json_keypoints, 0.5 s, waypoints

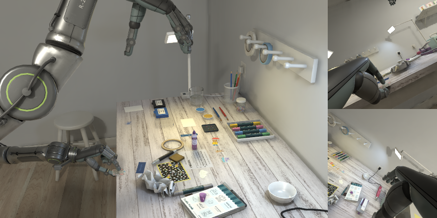R 707 71 571, 0 0 -100, 100 0 0, 114, tips 18 -13 147, 25 124 148, 5 125 149, -15 125 145, -33 123 122. L 545 419 10, 70 -26 -67, -69 1 -72, 4, tips 18 -40 148, 18 -71 149, 7 -52 88, -12 -48 79, -26 -47 71. Camera 632 -744 771, 9 91 -41, 99 -12 -5
{"right": {"points": [707.4, 70.9, 690.9, 640.0, 70.7, 571.0, 774.2, 70.6, 570.7], "thumb": [17.7, -12.7, 147.0], "index": [25.1, 124.1, 148.4], "middle": [4.7, 124.6, 149.1], "ring": [-14.9, 125.1, 144.7], "little": [-33.4, 122.9, 122.4]}, "left": {"points": [461.5, 450.4, 89.9, 536.7, 418.9, 1.1, 553.4, 418.6, 18.6], "thumb": [17.9, -39.6, 147.7], "index": [18.5, -71.3, 149.4], "middle": [7.3, -51.9, 88.3], "ring": [-12.0, -47.8, 78.6], "little": [-25.8, -46.8, 70.6]}}

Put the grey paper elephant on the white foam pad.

{"right": {"points": [707.2, 70.9, 690.9, 639.9, 70.8, 571.0, 774.1, 70.7, 570.9]}, "left": {"points": [457.0, 450.5, 93.2, 533.7, 418.9, 6.0, 547.5, 418.7, 20.4], "thumb": [18.0, -46.4, 147.8], "index": [19.9, -61.7, 149.6], "middle": [7.0, -51.8, 88.1], "ring": [-12.0, -47.9, 78.8], "little": [-25.5, -46.8, 70.6]}}
